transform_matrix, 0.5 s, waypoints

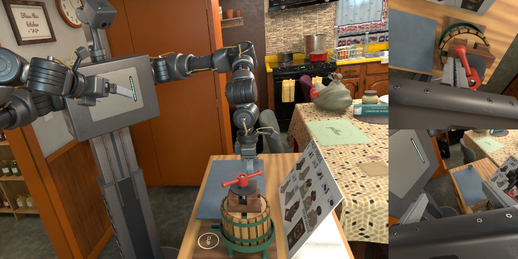R 368 -79 1398, -42 78 -46, 86 50 7, 110. L 574 252 1064, 0 0 -100, 66 -75 0, 3. Base. Camera 1137 -316 1546, -78 51 -35, 58 80 -14
right matrix: -0.282 0.863 -0.420 0.368 0.367 0.502 0.784 -0.079 0.887 0.067 -0.458 1.398; gripper: 0.110
left matrix: 0.753 0.659 -0.004 0.574 0.659 -0.753 -0.001 0.252 -0.004 -0.001 -1.000 1.064; gripper: 0.003
base: 0.000 0.000 0.000

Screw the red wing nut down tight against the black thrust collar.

right matrix: -0.282 0.862 -0.421 0.368 0.366 0.502 0.784 -0.080 0.887 0.067 -0.457 1.398
left matrix: 0.530 0.848 -0.001 0.580 0.848 -0.530 -0.001 0.231 -0.002 0.000 -1.000 1.098; gripper: 0.043
